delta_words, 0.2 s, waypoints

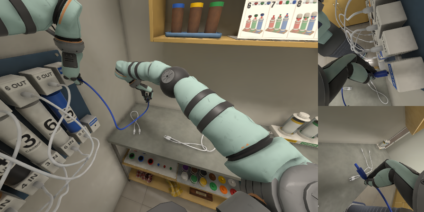R -64 342 498, 0 100 -4, 100 1 4, 0, tips 13 35 105, 14 45 106, 6 38 52. L -301 157 372, -37 69 62, -6 -68 73, 0, tips 7 -36 103, 18 -44 106, 3 -41 106. Base. Head -24 36. Camera 1509, 0 61 80, 100 0 0

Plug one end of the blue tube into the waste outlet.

R left 5 down 1 away 2 tipaway 0t501515495i503484494m500500500 L left 17 down 2 away 6 tipaway 0t514457464i494538472m502519487 B500500500
